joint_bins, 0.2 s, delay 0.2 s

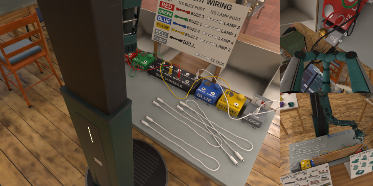R joints -63 8 82 -59 -53 -73, 388 402 154, 37 50 -78, -93 24 -29, 0, tips 0 -9 137, 5 3 134, -8 5 138. Torso joints 808. Base. Camera -417 -411 781, 57 43 -70, 60 -80 1

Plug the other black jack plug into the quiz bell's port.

129 139 87 95 139 172 19 128 128 128 128 128 128 128 128 128 128 128 128 128
